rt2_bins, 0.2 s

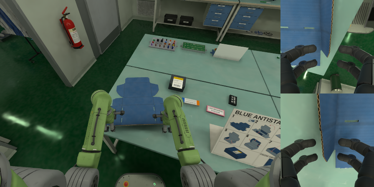R 435 -160 863, 0 0 -100, 100 4 0, 44, tips 18 -30 131, 18 30 130, -18 30 130, -18 -30 130. L 422 174 912, 0 0 -100, -100 -4 0, 43, tips 18 29 131, 18 -29 131, -18 -30 131, -18 30 131. Base. Head 0 52. Camera 108 0 1606, 62 0 -79, 0 -100 0

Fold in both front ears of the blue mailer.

0 128 129 128 128 128 126 191 128 131 128 128 126 128 128 126 128 128 130 128 128 128 108 128 128 128 190 128 126 128 128 130 128 128 130 128 128 126 128 128 128 128 128 128
